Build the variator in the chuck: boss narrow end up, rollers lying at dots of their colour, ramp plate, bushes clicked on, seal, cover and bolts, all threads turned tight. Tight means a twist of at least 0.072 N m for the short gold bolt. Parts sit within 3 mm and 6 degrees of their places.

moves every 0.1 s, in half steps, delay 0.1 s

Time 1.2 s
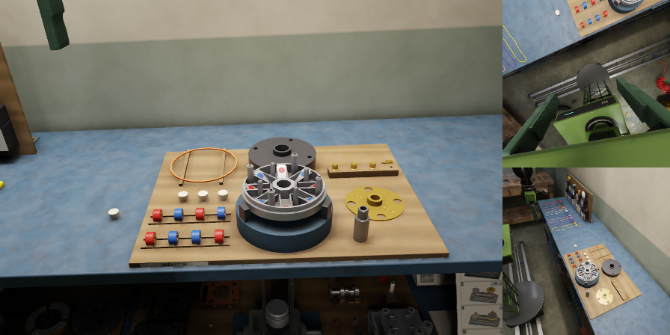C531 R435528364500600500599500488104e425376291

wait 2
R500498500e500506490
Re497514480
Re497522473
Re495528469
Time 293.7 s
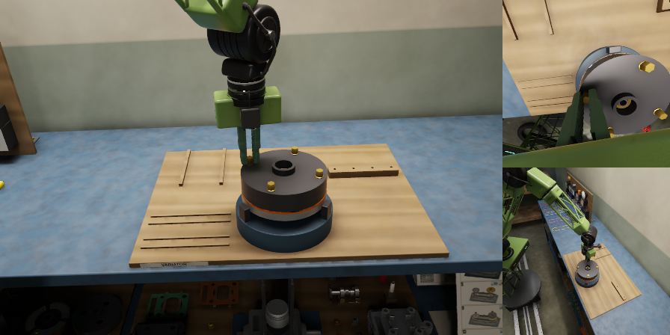C531 R494605428500600500600500505011e443466357

R500500500500582500500
R501500498500582500500
R501500498500582500500
R500500500500582500500
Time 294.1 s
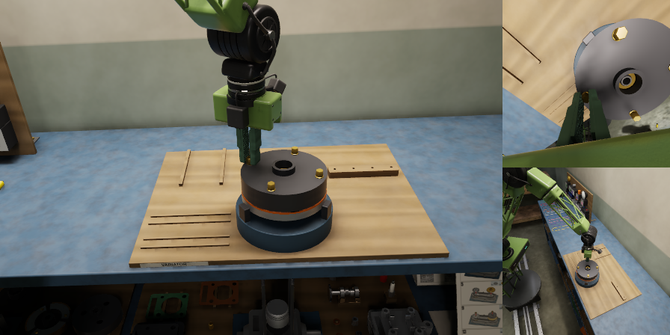C531 R494605428500600501584500446011e443466357

R500500500500584500500
R500500500500584500500
R500500500500582500500
R500500500500582500500
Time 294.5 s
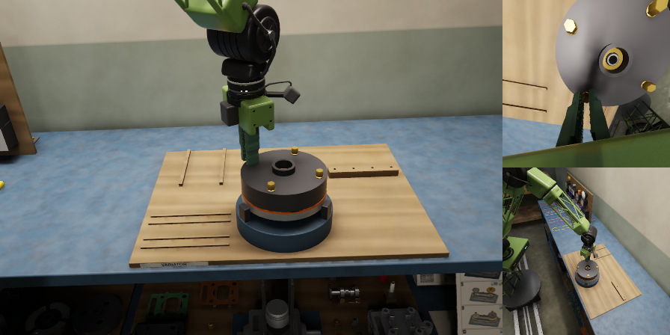C531 R494605428500600500537500407011e443466357

R500500500500582500500
R500500500500582500500
R500500500500582500500
R500500500500584500500
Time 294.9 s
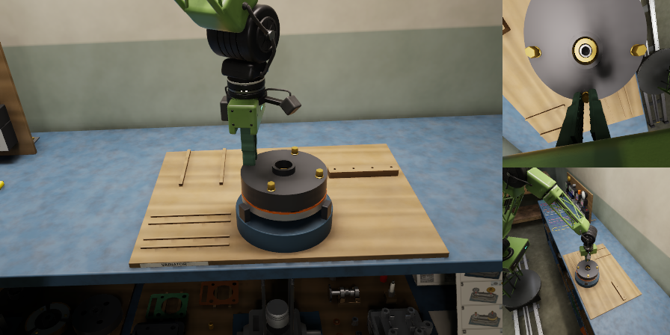C531 R494605427500600500477500403011e443466357

R500500500500584500500
R500500500500582500500
R500500500500582500500
R500500500500582500500
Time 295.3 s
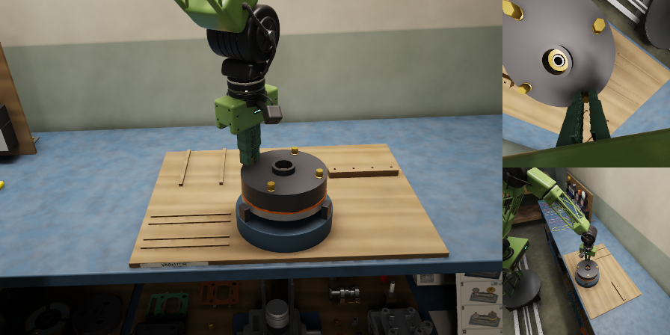C531 R494605427500600500425500434011e443466358

R500500500500582500500
R500500500500584500500
R500500500500584500500
R500500500500580500500
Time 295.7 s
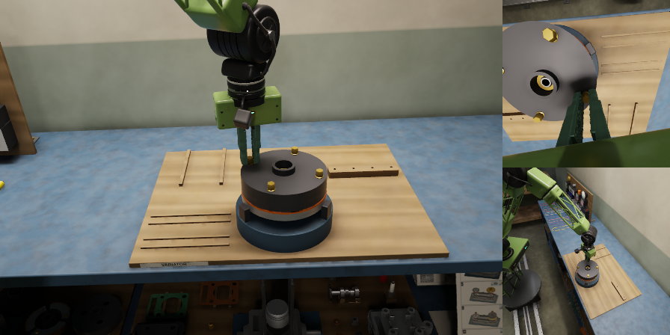C531 R494605427500600500400500497011e443466358

R500500500500570500500
R500500500500556500510
R500500500500534500508
hold
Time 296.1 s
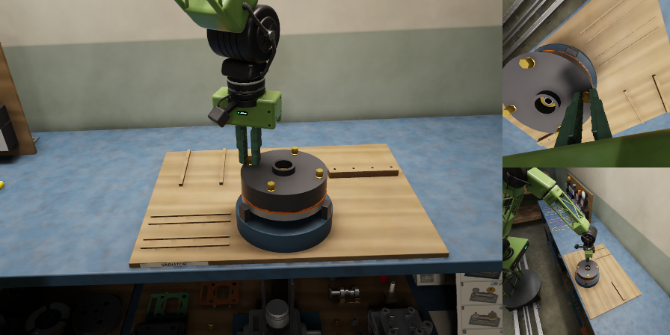C531 R494605427500600500407500536018e443466358

R500500500500482500500
R500500500500456500500
R500500500500436500500
R500500500500424500500
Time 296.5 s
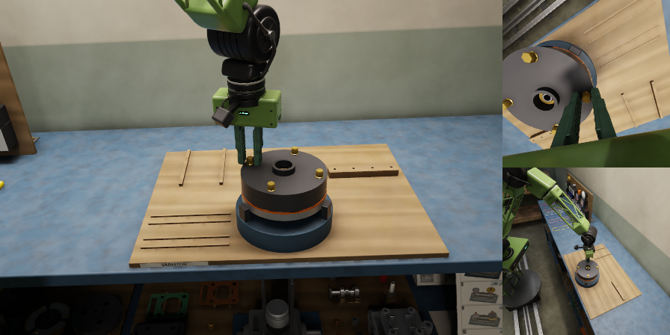C531 R494605427500600500402500518019e443466358

R500500500500418500500
R500500500500416500500
R500500500500416500500
R500500500500418500500
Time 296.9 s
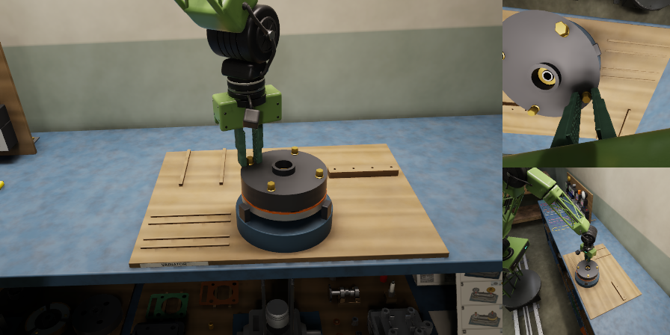C531 R494605427500600500413500452019e443466358

R500500500500418500500
R500500500500416500500
R500500500500416500500
R500500500500418500500
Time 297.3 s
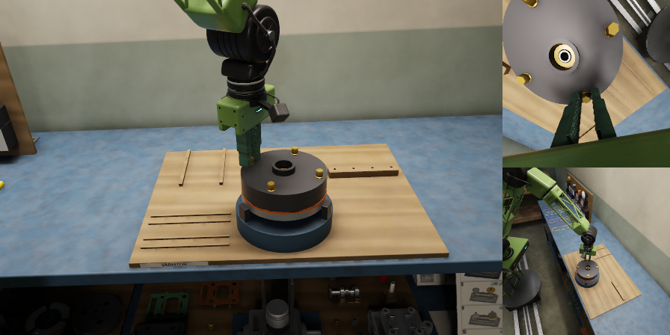C531 R494605427500600500450500413019e443466358

R500500500500418500500
R500500500500416500500
R500500500500416500500
R500500500500418500500
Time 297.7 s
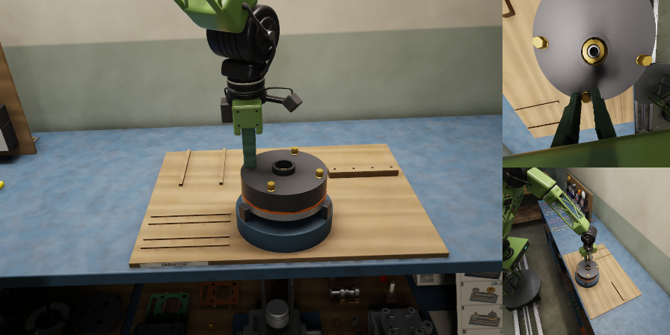C531 R494605427500600500510500400019e443466357

R500500500500418500500
R500500500500418500500
R500500500500416500500
R500500500500416500500
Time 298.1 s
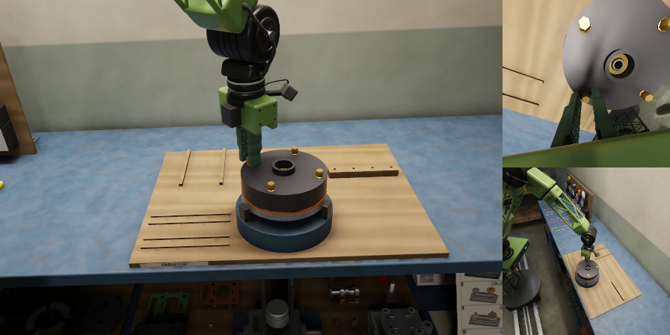C531 R494605427500600501565500424019e443466357

R500500500500418500500
R500500500498418499500
R500500500498416499500
R499500502500416500500
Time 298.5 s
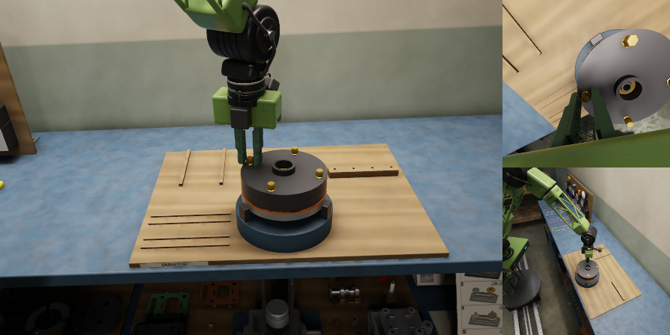C531 R494605427500600500599500484019e442466358

R500500500500418500500
R500500500500418500500
R500500500499418502500
R500500500499416502500
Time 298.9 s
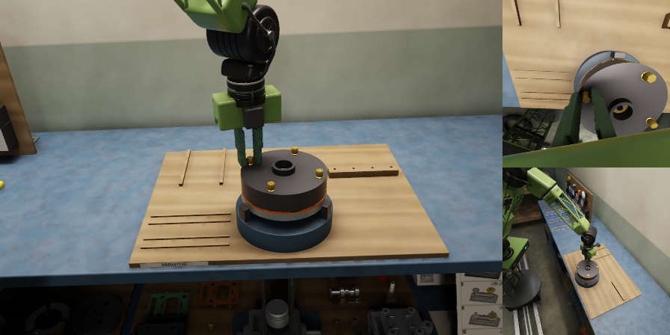C531 R494605428500600500593500537019e443466357

R500500500500416500500
R500500500500418500500
R500500500500418500500
R500502500500416500500
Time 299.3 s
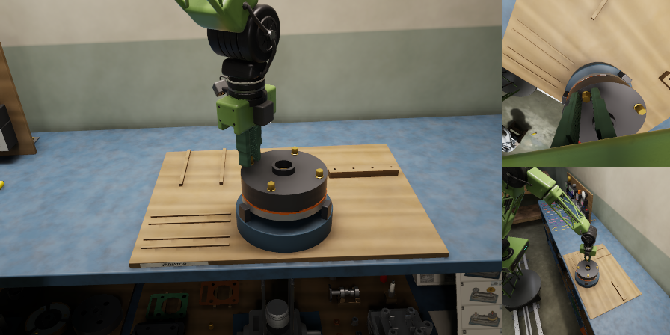C531 R494605427500600500554500584019e443466358

R500500500500418500500
R500500500500428500500
R500500500500440500500
R500500500500462500500
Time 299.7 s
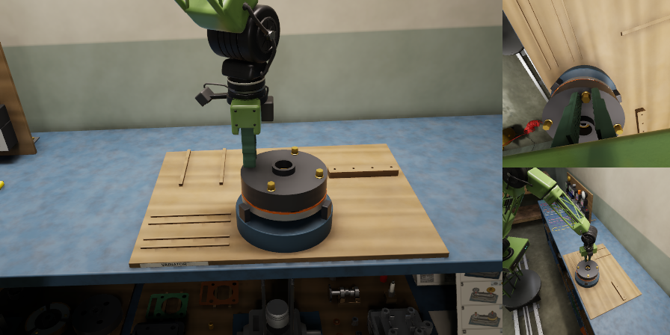C531 R494605427500600500495500600019e443466358

R500500500
hold
hold
R500500500500502500489
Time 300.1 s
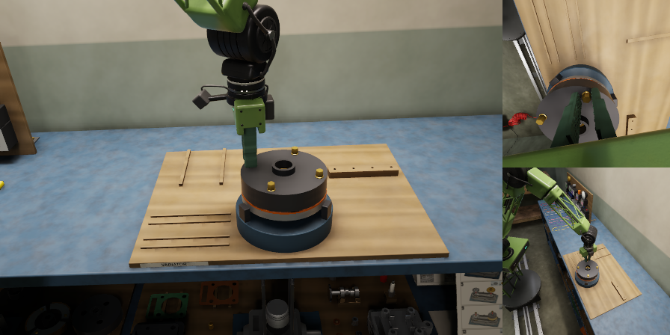C531 R494605427500600500489500599019e443466358

R500500500500508500500
R500500500500524500500
R500500500500540500500
R500500500500560500500
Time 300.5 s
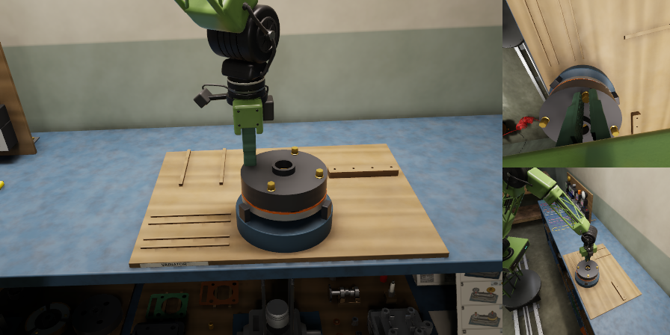C531 R494605427500600500501500600011e443466358

R500500500500576500500
R500500500500582500500
R500500500500582500500
R500500500500582500500
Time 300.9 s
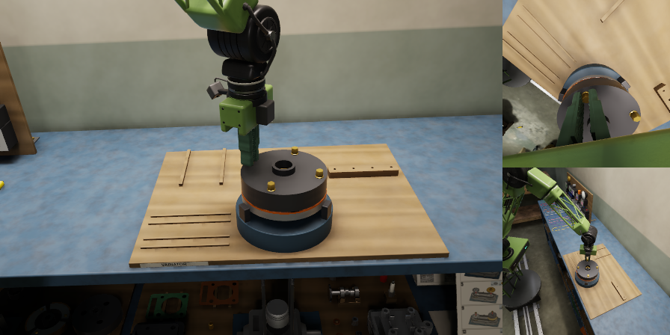C531 R494606427500600500553500585011e443466358

R500500500500582500500
R500500500500584500500
R500500500500584500500
R500500500500582500500
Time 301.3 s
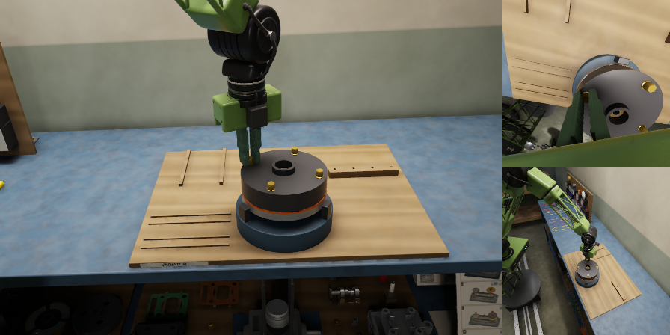C531 R494606427500600500593500538011e443466358

R500500500500582500500
R500500500500582500500
R500500500500582500500
R500500500498582499500
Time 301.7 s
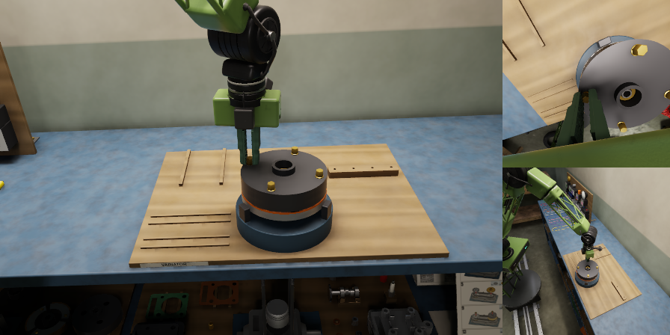C531 R494606427500600500597500478011e443466358

R500500500498584499500
R500500500500584500500
R500500500500582500500
R500500500500582500500
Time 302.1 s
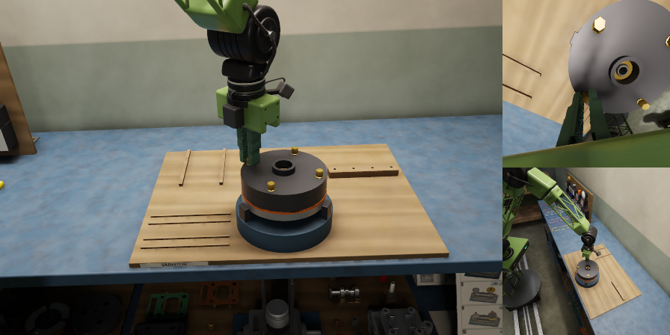C531 R494606427500600500566500425011e443466358

R500500500501582498500
R500500500500582500500
R500500500500582500500
R500500500500584500500
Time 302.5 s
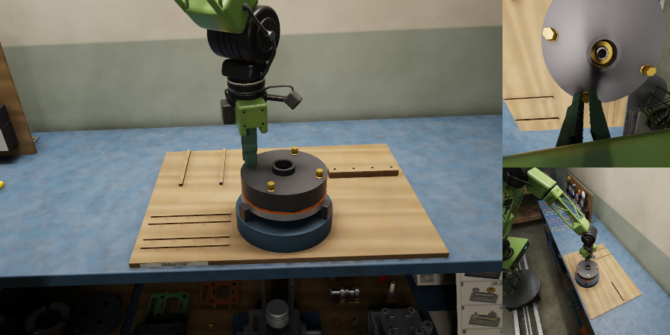C531 R494606427500600500511500401011e443466358

R500500500500584500500
R500500500500582500500
R500500500500582500500
R500500500500582500500
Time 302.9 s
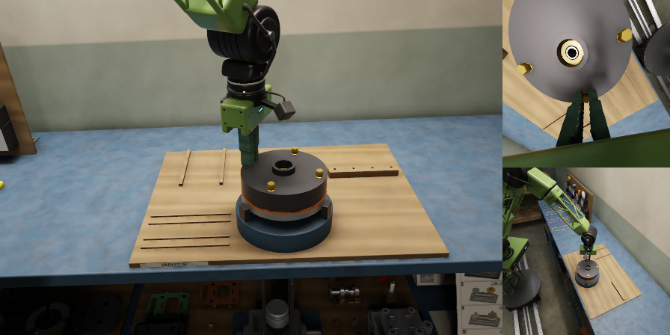C531 R494606427500600500452500412011e443466358

R500500500500582500500
R500500500500582500500
R500500500500584500500
R500500500500584500500
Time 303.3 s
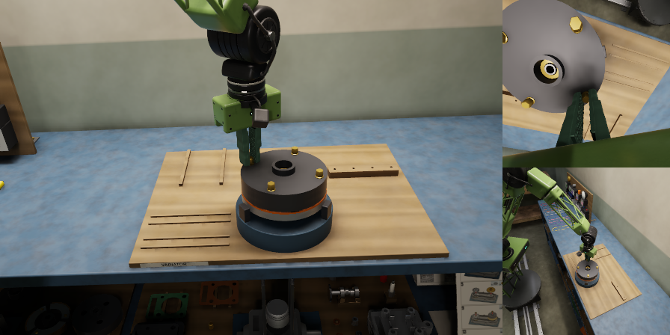C531 R494606428500600500407500464011e443466358

R500500500500582500500
R500500500500582500500
R500500500500572500500
R500500500500560500508
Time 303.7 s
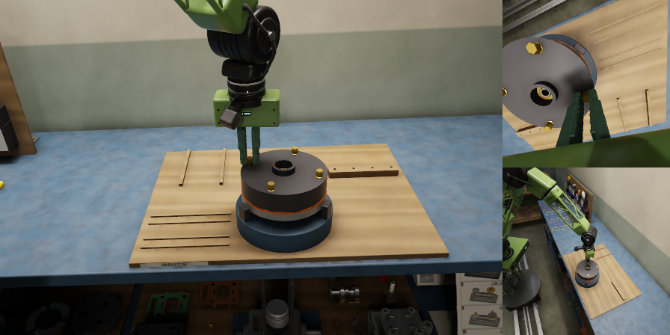C531 R494606428500600500401500516011e443466358

R500500500500540500500
R500500500500518500500
R500500500500488500500
R500500500500462500500
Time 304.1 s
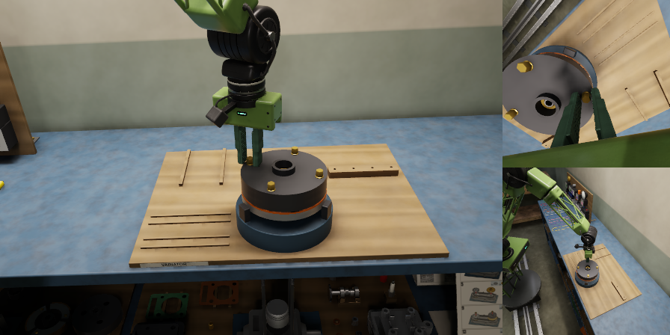C531 R494606428500600500408500538019e443466358

R500500500500440500500
R500500500500424500500
R500500500500418500500
R500500500500416500500
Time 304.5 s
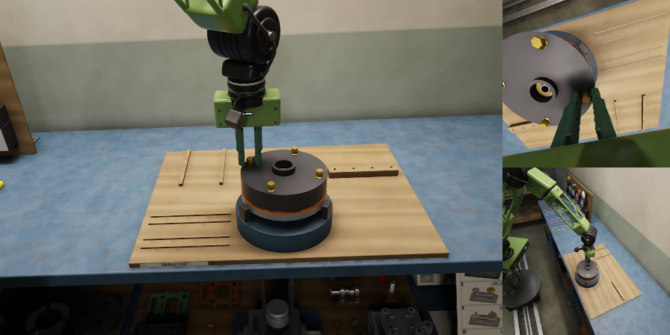C531 R494606428500600500400500491019e443466358

R500500500500416500500
R500500500500418500500
R500500500500418500500
R500500500500416500500
